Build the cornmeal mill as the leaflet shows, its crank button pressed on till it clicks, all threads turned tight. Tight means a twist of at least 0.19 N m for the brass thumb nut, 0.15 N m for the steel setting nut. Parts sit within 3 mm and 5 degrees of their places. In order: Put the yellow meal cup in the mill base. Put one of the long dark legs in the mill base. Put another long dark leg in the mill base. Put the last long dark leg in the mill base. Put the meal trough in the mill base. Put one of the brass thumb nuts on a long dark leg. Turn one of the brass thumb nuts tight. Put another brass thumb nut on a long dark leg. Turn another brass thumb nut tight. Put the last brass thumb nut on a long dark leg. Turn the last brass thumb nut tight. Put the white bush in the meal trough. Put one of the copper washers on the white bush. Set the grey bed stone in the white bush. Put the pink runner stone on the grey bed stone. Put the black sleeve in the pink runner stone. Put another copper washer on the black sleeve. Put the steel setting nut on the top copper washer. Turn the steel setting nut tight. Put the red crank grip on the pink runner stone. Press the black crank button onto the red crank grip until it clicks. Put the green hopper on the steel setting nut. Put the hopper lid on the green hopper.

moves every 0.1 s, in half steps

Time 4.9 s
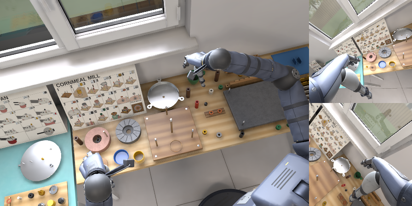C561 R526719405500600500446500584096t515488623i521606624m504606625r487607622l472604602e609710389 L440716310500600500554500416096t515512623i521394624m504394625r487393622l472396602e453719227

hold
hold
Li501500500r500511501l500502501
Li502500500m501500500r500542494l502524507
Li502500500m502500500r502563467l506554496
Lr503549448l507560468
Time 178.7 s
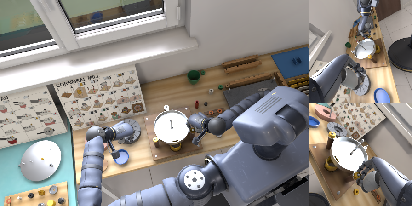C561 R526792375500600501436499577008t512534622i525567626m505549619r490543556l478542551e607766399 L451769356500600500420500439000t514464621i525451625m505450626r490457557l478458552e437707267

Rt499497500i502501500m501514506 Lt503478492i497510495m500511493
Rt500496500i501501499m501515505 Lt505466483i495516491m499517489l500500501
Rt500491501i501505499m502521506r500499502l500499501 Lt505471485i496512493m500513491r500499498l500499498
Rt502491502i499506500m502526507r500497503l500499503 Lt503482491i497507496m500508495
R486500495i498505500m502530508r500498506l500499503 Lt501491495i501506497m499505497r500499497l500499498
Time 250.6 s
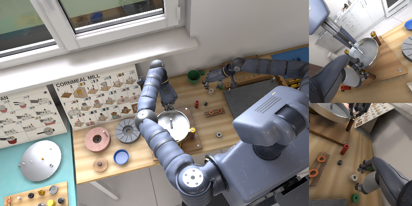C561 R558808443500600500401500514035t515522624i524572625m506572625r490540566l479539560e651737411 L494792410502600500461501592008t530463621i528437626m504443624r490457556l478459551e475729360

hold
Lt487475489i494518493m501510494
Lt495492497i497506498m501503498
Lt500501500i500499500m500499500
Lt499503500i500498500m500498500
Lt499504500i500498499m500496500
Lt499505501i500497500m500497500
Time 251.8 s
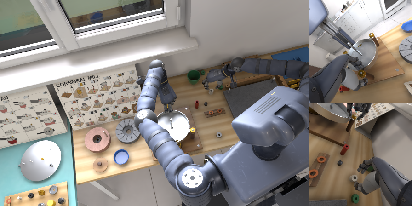C561 R557808443500600500401500514035t515522624i524572625m506572625r490540566l479539560e651737412 L492792410500600500462500592035t518477624i525428626m506426625r490459561l479460556e475729360

L501500498500476500500r500500502l500500502e486498492
L501500498500452500500i499500500r500500502
L498500499500428500500m500501500r500500502
L498500496500412500500r500500502l501500501
L498500496501406498500r500500502e432518433
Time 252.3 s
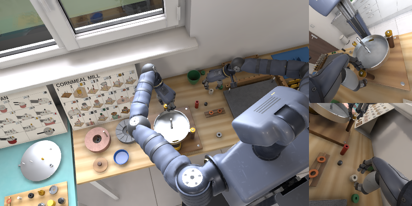C561 R557808443500600500401500514035t515522624i524572625m506572625r490540566l479539560e651737411 L493792410499600500422500562034t516477624i523428626m506428625r490460564l479460559e466731353

L500498497501408498500t499500500r500500502
L501498498501420498500
L503500500501438498500
L503500500501466498500
Ll500501500
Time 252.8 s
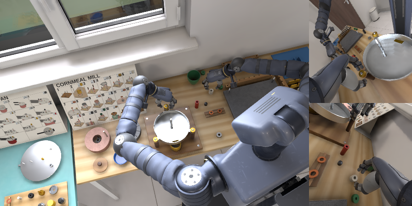C561 R557808443500600500401500514035t515522624i524572625m506572625r490540566l479539560e651737411 L493792409500600500400500503034t515477624i523428626m506429625r490460566l479460559e454735338

hold
L498500499500500500500t500497500i500505499m500503500
L498500499t500496500i500506499m500504500
Lt500496500i500505500m500504500
Lt500497500i500503500m500504500
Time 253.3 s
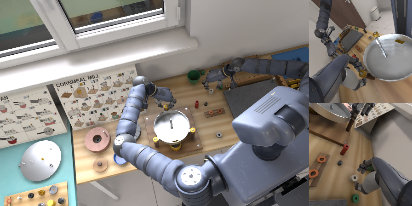C561 R557808443500600500401500514035t515522624i524572625m506572625r490540566l479539560e651737411 L493792409500600500400500503026t515474624i523434625m506432625r490460566l479461559e454735337

Lt500497500i500503500m500504500
Lt500497500i500504500m500504500
Lt500496500i500499500m500499500
Lt500499500m500499500
Lt501486496i499507498m500507497r500500499l500499499
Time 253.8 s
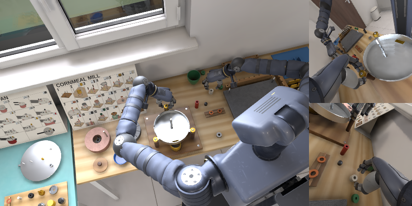C561 R557808443500600500401500514035t515522624i524572625m506572625r490540566l479539560e651737411 L493792409500600500400500503022t515471624i524434625m506434625r490460566l479461559e454735337

Lt503471488i498516495m499516494r500500497l500500498
L500500500500502500500t505461480i497522492m499521490l501500497
L500500500500514500500i497520492m499519491r500500497l501499497
L500498500500526500500i497521492m499519491r500500497l501499497
L500500500500538500500t503463481r500500497
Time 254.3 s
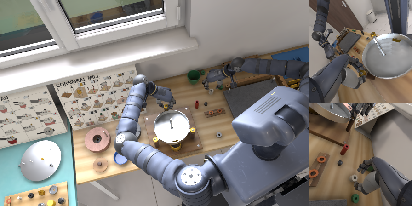C561 R557808443500600500401500514035t515522624i524572625m506572625r490540566l479539560e651737411 L493792409500600500401500513015t518467623i524437625m506437624r490460562l479460555e455735340

L500500500500548500500t502463481i496520492m499520491r500500497l500500498
L500500500499552502500e533484544
L498500499499552502500t498464481r500499497l500500498
L497500498499552502500
L495500496499552502500t495463481m499516492l500499498
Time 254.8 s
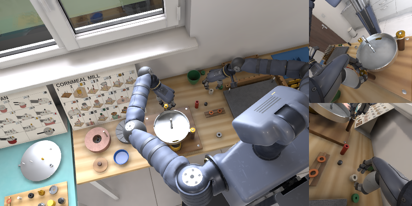C561 R558808443500600500401500514035t515522624i524572625m506572625r490540566l479539560e651737411 L493792410501600500417501556014t523467623i523436625m506440624r491459558l479460552e464732351

L495500496499552502500t493463481i497522491r499499499
L495498496500550503500
L495498496500544503500t489465482i498524491r499499499l500499499
L492498497499534502500
L492498497499520502500t485467482i497525490r500498499
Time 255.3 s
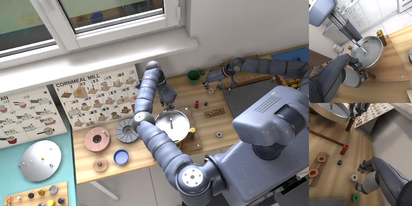C561 R558808443500600500401500514035t515522624i524572625m506572625r490540566l479539560e651737411 L494792410502600500447501585010t528463622i525435626m504442624r490458556l478458551e473730358

L494498495t483468483
hold
hold
L494498495500508503500
L494498495500518503500e504488508
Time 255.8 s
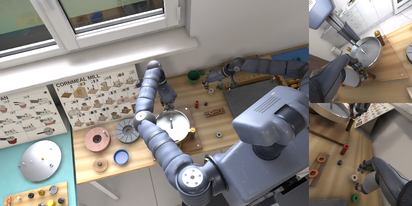C561 R558808443500600500401500514035t515522624i524572625m506572625r490540566l479539560e651737411 L494792410502600500451501587009t528463622i523435626m503443624r490457556l478458550e474730359

L494498495499526504500
L494498495499530504500
L494498495500528503500
L492498497500522503500
Li497527489
